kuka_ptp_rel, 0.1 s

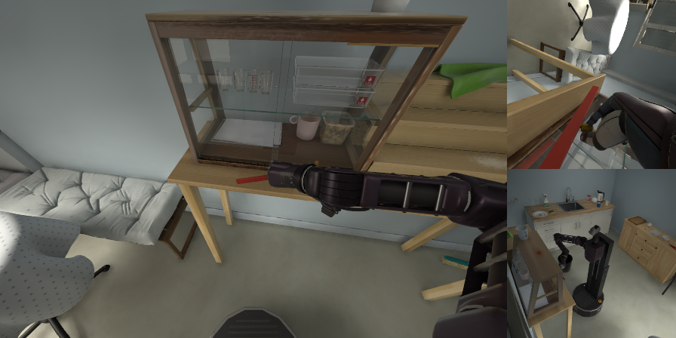R joints 86 58 -91 140 -146 51 163, 471 -77 1101, 88 -8 -46, -2 98 -20, 2, tips 13 29 105, 13 50 106, 6 37 56, -8 34 50, -18 34 45. Torso joints 724. Base. Head 0 45. Camera 132 -2 1448, 71 0 -71, 0 -100 0

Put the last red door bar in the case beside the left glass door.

PTP_REL {A1 -2.00, A2 -4.01, A3 2.79, A4 -1.95, A5 -0.02, A6 3.61, A7 -0.69}
GRIP(0.2)
